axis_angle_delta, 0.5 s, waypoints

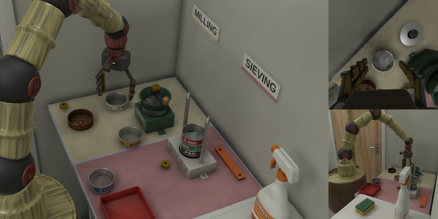R 508 373 57, 0 -1 -100, 69 -72 0, 100. Camera -75 -809 1088, 43 64 -64, 86 -51 7

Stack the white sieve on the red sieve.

position: 0.0 0.0 -2.5; rotation: -0.05 0.05 -1.00 0.5; gripper: 7.5
